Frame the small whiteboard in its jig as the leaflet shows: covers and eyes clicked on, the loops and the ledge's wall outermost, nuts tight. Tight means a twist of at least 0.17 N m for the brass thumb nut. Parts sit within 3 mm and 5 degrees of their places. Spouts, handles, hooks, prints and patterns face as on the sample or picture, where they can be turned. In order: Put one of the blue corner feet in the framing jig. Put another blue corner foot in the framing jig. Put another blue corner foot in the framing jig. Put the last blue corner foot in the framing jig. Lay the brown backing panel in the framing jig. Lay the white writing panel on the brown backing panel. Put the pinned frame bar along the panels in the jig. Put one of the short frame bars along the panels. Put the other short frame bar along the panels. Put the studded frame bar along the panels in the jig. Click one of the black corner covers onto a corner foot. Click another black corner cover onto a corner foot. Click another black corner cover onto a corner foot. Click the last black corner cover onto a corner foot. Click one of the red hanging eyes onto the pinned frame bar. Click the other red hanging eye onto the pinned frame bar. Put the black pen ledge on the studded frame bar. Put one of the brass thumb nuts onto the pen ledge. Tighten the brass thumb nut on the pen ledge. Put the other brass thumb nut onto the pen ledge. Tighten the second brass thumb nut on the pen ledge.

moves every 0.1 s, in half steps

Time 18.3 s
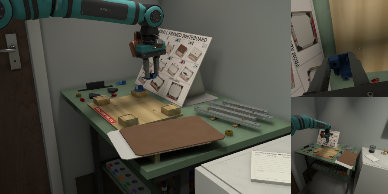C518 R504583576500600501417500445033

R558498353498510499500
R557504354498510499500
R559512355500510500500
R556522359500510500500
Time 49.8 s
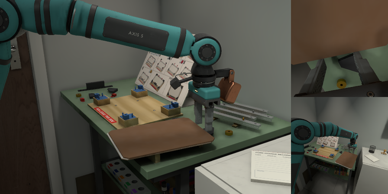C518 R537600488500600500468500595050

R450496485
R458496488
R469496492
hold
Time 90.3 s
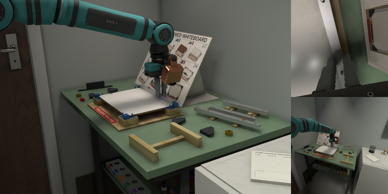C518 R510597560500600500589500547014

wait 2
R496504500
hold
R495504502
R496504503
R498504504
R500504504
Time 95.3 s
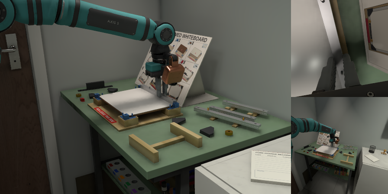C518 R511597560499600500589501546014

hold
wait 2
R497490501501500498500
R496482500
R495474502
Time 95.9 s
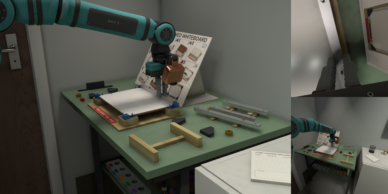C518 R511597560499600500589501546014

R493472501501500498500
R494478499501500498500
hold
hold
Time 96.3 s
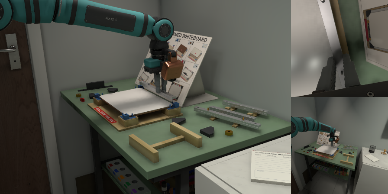C518 R510593560500600500589500546014

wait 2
R499500502
R499504502
R499508502
R498510499
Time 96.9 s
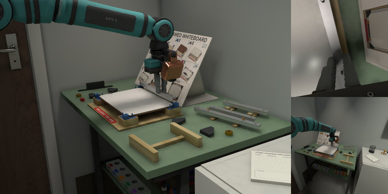C518 R511594560500600500589500546014

R498512499
R498512499
R497512501
R497512501
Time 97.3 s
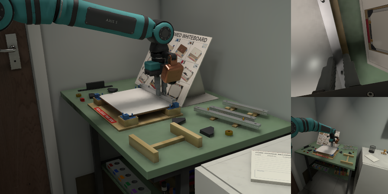C518 R511596560500600500589500546014

R497510501
R498510499
R498510499
hold
R498498499
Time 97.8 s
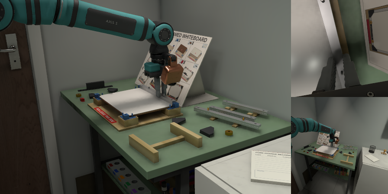C518 R511597560500600500589500546014

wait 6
R497500501
R497502501
hold
hold
R497504501
hold
hold
hold
R500502500
hold
R498504499
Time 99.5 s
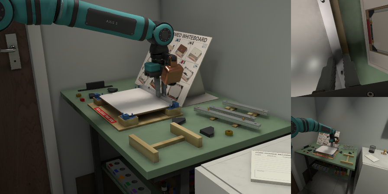C518 R510597560500600500589500546014

hold
R497504496
R496504498
R496502500
hold
R495504502
hold
R498504504
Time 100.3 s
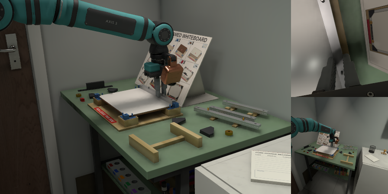C518 R510597560500600500589500546014

hold
R501504503
hold
R504502502
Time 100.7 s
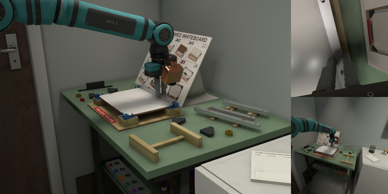C518 R510597560500600500588500547014

hold
R503504499
hold
R500502496
R499502493
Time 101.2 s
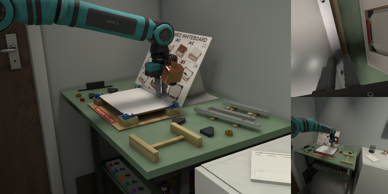C518 R511597560500600500589500547014

hold
R497504494
R494504495
R493502496
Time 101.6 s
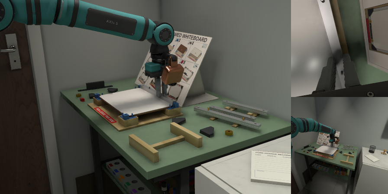C518 R511597559500600501589500546014

R492502498
R492504498
R491504500
R492504503
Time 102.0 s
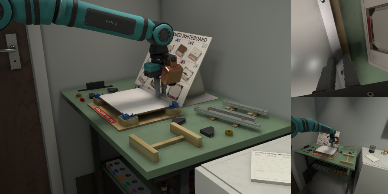C518 R510597559500600501589499546014

R493504505
R493504505
R493504505
R493504505
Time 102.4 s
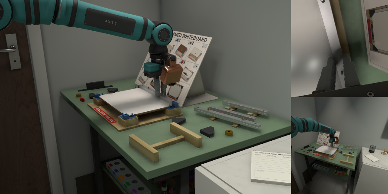C518 R510597560500600501589499546014

R495504506
hold
R496504507
R498504508
R499504511
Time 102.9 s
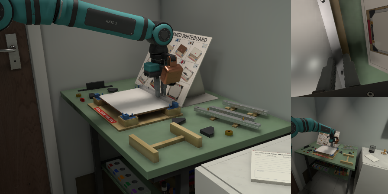C518 R510597560500600500589500546014

R501504507
R500504504
R500504500501498498500
R500504496501496498500
R501504494501494498500
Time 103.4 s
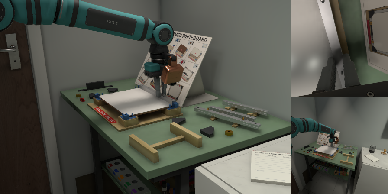C518 R510597560500600500588500547014

R500502491
R500502491500496500500
R499504493500502500500
R497504496500506500500
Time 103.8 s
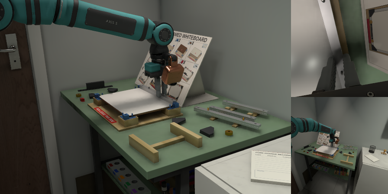C518 R511597559500600500588499548014

R496504498500510500500
R499502497500512500500
hold
R502504496
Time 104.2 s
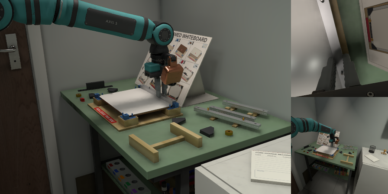C518 R511597559501600501589499545014

R504504497
R504504496
R505504494
R506504492500504500500
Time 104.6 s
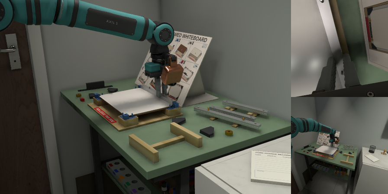C518 R511597559500600500590500544014

hold
R498498499500500500500
hold
hold
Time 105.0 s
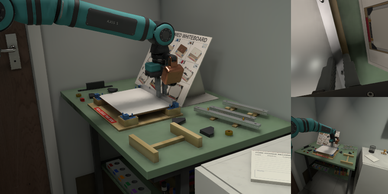C518 R511597559499600501590500545014

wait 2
R498496499499498497500
R497494501
R496488500499496497500
R496480500
